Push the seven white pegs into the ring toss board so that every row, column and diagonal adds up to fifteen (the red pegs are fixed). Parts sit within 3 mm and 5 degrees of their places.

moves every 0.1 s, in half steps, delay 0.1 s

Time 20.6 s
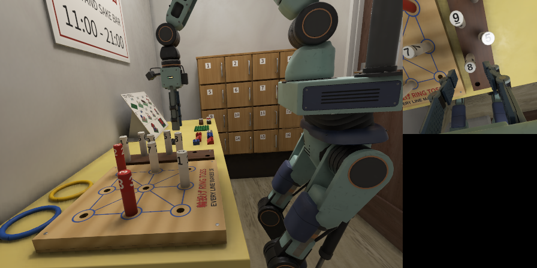C514 R476532423500600500502500600056e530393417

R499558502500500500492
R499564502
R499548502500500500460
R500526500500500500460
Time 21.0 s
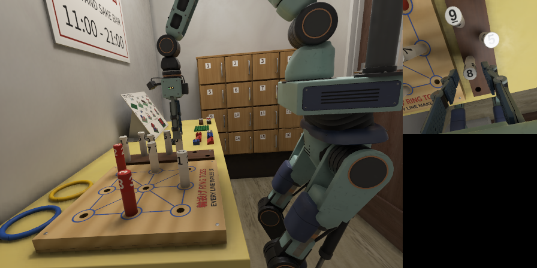C514 R476542423501600500502500600046e522399418

R500510500500500500460
R500502500502500501470
hold
R500502500500500500500
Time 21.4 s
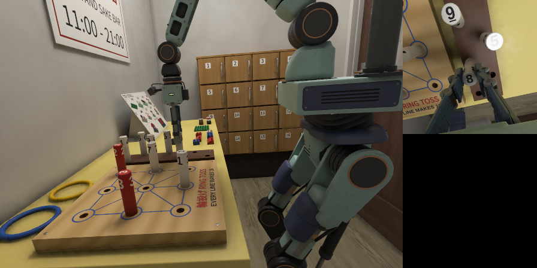C514 R475545423500600500502500600025e522400418

hold
R500496500
R500466500
R501432498
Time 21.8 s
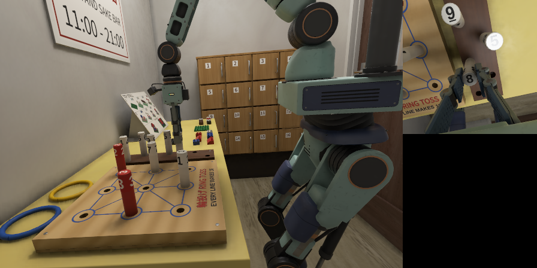C514 R475544423500600500502500600025e523398418

R503412500
R500416500
R498446499
R500482500
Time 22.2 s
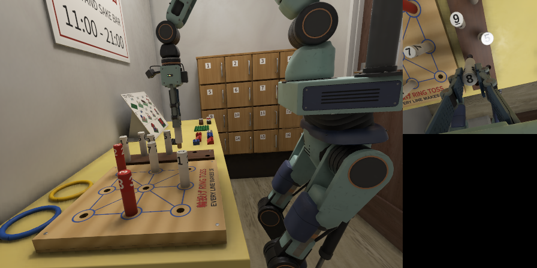C514 R476528423500600500502500600025e533391416

hold
hold
hold
hold
R501474493
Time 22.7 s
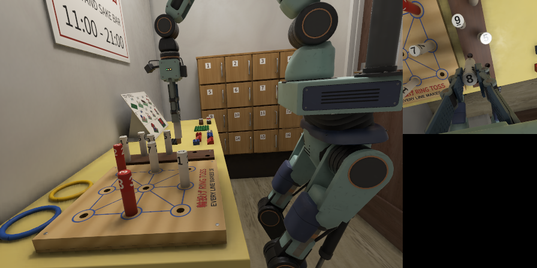C514 R475526423500600500502500600025e534390416

R503448481
R505436454
R507440432
R510452413
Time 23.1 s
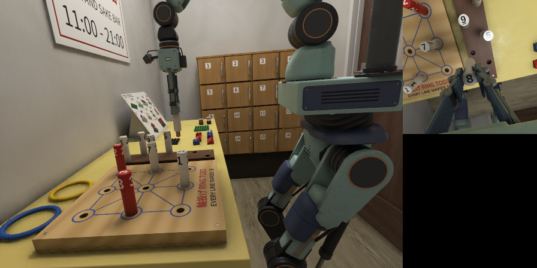C514 R476517419500600500502500600025e540387413

R510466403
R510482397
R510488397
R511494396497500500500
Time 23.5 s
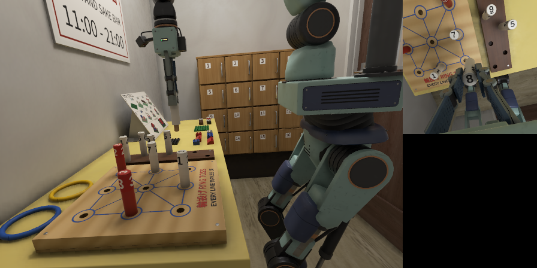C514 R478508395500600501502499600025e546384405

R511498396
R510504397
R510508397
R510516400
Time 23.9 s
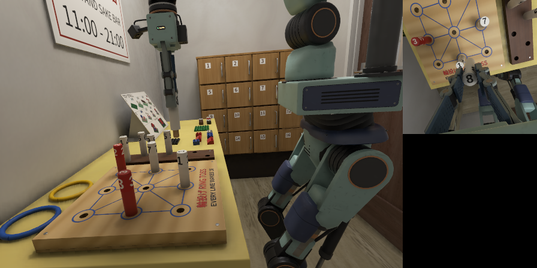C514 R480508373500600501502499600025e544385398

R510524400
R512538404
R508552414
R507570429
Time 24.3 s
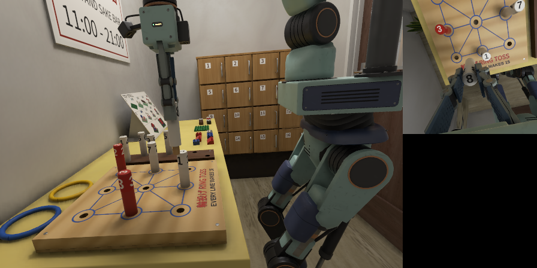C514 R483515352500600501502499600025e537390388

R505580449
R502572473
R501554490
R501528498
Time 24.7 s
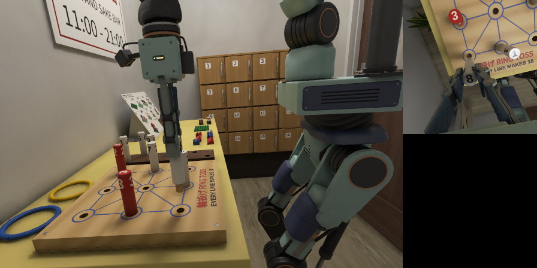C514 R483529342500600501502499600025e531396381

R502508501
hold
hold
R496512502
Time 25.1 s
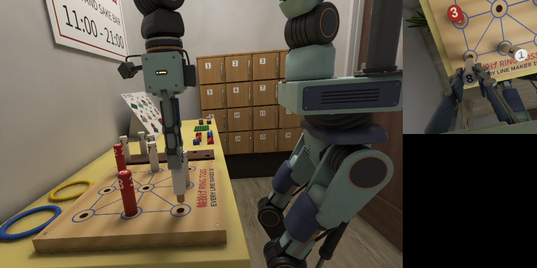C514 R483533342500600500502500600025e529398380

R492526503
R493532502
R497530500
R500530500
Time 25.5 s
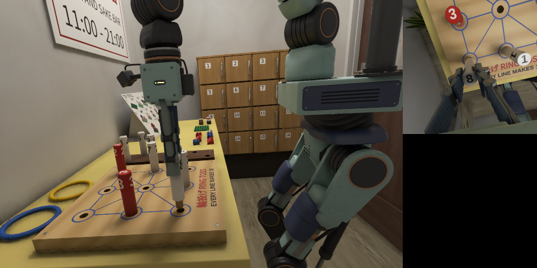C514 R482538343500600500502500600025e526401378

R500532500
R502530501
R502524501
R500514500
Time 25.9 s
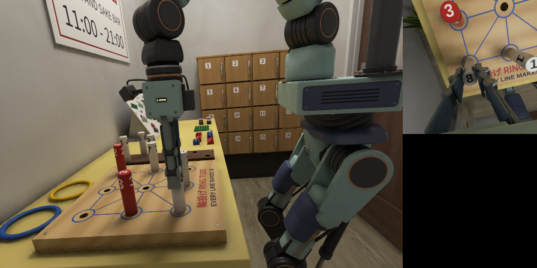C514 R482544343500600500502500600025e523404376

R500514500
hold
hold
R500508500500500500511
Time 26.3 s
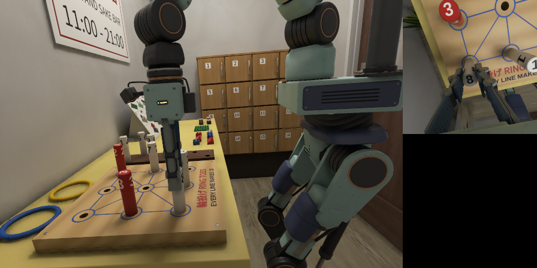C514 R482545343499600500502500600025e523404376

R500504500500500500531
R500502500
hold
hold
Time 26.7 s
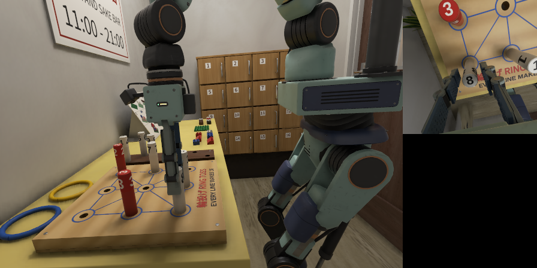C514 R482545343499600500502500600055e523405376

hold
hold
R500496500
R499470502
R499442504
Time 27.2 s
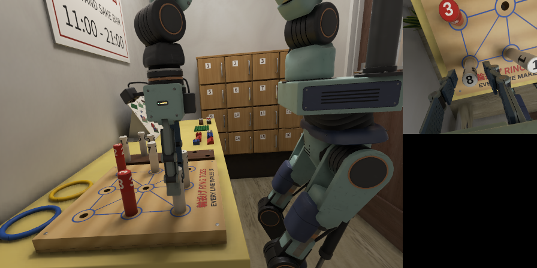C514 R482545343499600500502500600056e523404376

R496420523
R492420546
R482444575
R478480598
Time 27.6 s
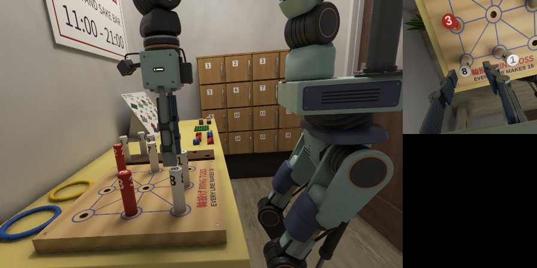C514 R481529348499600500502500600056e531396384

R476498609
R476500609
R476500609
R476500609
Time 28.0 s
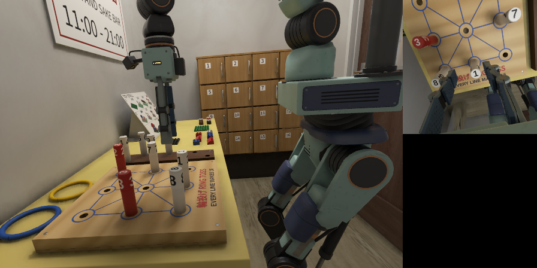C514 R477527370500600500502500600056e531392396

R476502609
R476502609
R476502607
R476502609
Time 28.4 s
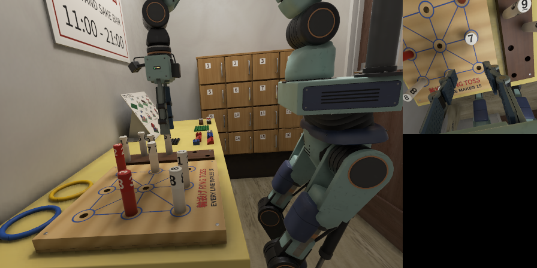C514 R472527393500600499502501600056e530392406

R476504607
R478506608e488514553
R478510608503500500500e487518555
R479512603e485520548
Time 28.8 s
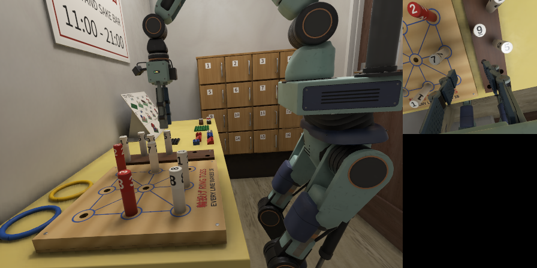C514 R467528420500600499502501600056e528395421

R481518582
R488518556
R495512527
hold
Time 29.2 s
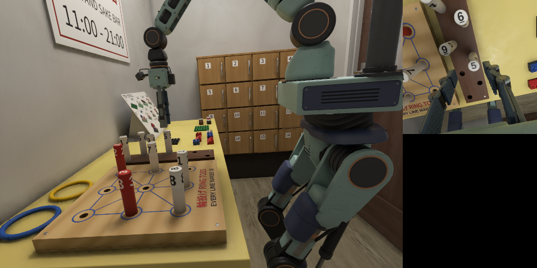C514 R463531435500600500502500600056e525399426

hold
hold
R500530500
R500558500500500500492
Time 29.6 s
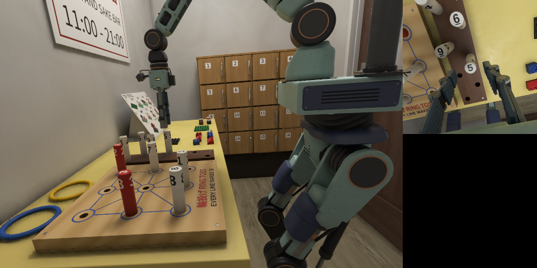C514 R463532436500600500502500600056e523400427

R500562500
R500548500500500500460
R500526500502500501460
R500510500502500501460
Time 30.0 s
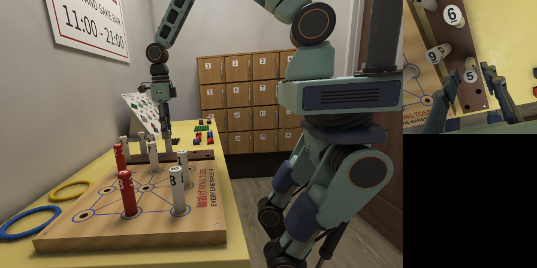C514 R463543436500600500502500600042e518405428

R500502500499500502470
hold
R500500500500500500500
hold
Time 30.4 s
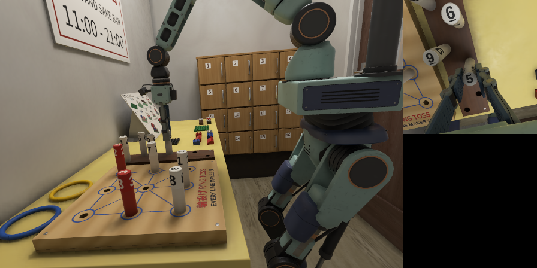C514 R463545436500600500502500600025e518406428

R500494500
R500466500
R500432500
R500412500
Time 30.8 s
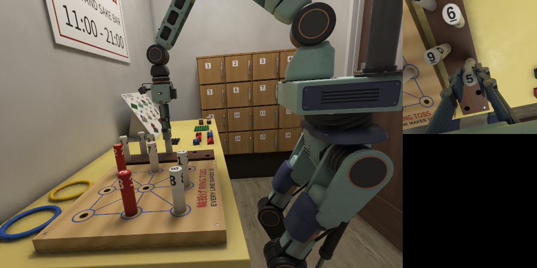C514 R463540436500600500502500600025e522402427

R500416500
R500450500
R500484500
hold
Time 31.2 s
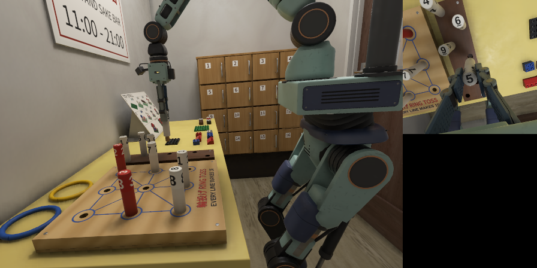C514 R463525436500600500502500600025e528396426

hold
R501476493
R500450482
R497438455
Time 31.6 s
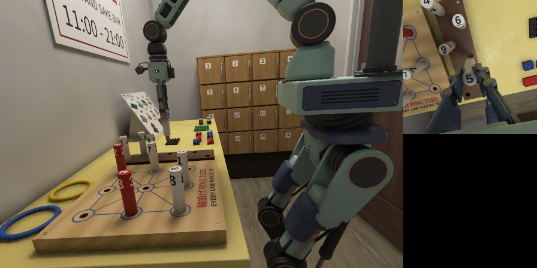C514 R463522435500600500502500600025e531394424

R494444431
R491460413
R492474403
R492486400
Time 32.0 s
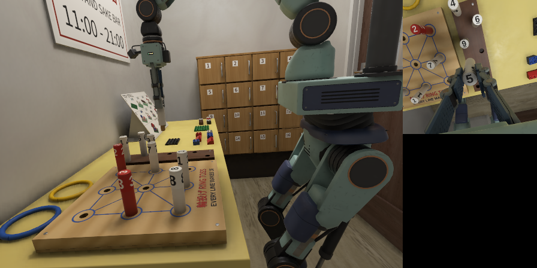C514 R462512419500600501502499600025e534390416

R492492400
R490496399
R490500399
R492506400
